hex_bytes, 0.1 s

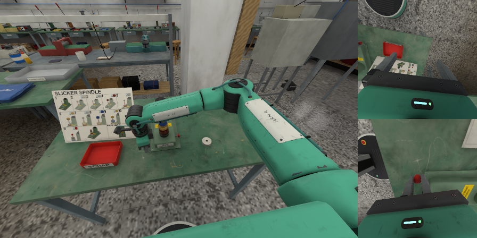R -160 525 350, 0 100 -1, -30 1 95, 20. L -572 193 165, 0 100 0, -99 0 -16, 110. Base. Head -9 43. Camera 610, 0 68 73, 100 0 0

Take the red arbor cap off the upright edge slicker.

8317D58CA8037FF88DFFF800800800800800800000800800800800800
